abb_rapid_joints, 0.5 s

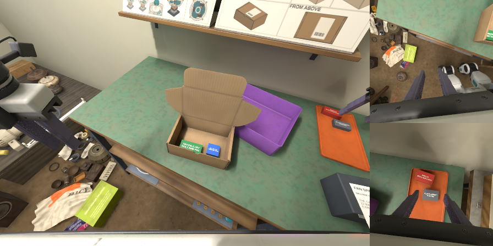R joints 88 67 -99 45 96 -63 5, 529 -685 80, 28 -14 -95, -45 -89 0, 76. L joints 83 73 -64 129 100 -106 57, 330 302 199, 0 0 -100, 0 -100 0, 39. Torso joints 353. Base. Head 0 52. Camera 145 0 516, 62 0 -78, 0 -100 0
T_ROB_R: MoveAbsJ [87.7,66.8,-99.3,45.0,96.0,-63.4,4.8], vmax, fine, tool0;
T_ROB_R: g_MoveTo 75.6;
T_ROB_L: MoveAbsJ [82.7,73.3,-64.2,129.4,100.5,-105.7,57.4], vmax, fine, tool0;
T_ROB_L: g_MoveTo 39.5;
Set_torso [353.3];
Set_base [0.0,0.0,0.0];
Set_head [-0.1,51.7];

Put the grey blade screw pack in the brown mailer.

T_ROB_R: MoveAbsJ [80.1,64.0,-99.6,40.7,100.9,-56.9,1.5], vmax, fine, tool0;
